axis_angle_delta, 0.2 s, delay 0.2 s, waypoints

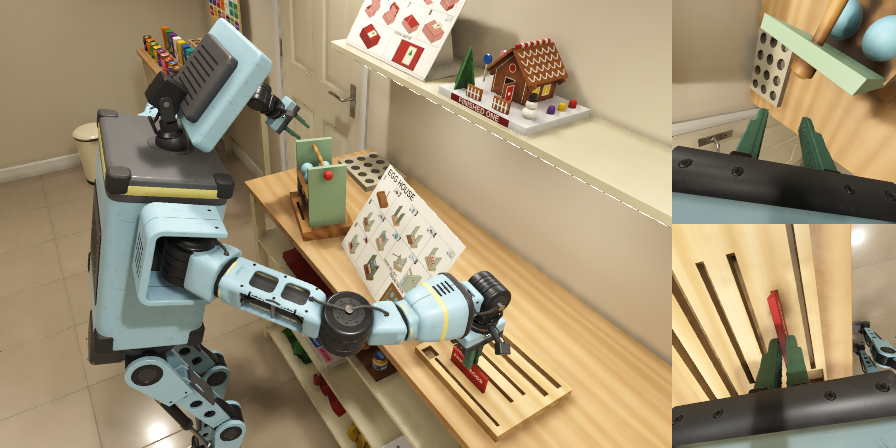R 578 -509 75, 0 0 -100, -99 -12 0, 7. L 522 426 250, 69 8 -72, -71 -8 -70, 38. Base. Camera -22 -1081 999, 33 74 -58, 92 -40 1

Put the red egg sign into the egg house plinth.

right position: -0.1 0.2 2.6; rotation: 0.23 -0.95 -0.22 0.1; gripper: 0.0
left position: 0.0 -0.1 0.0
base: 0.0 0.0 0.0
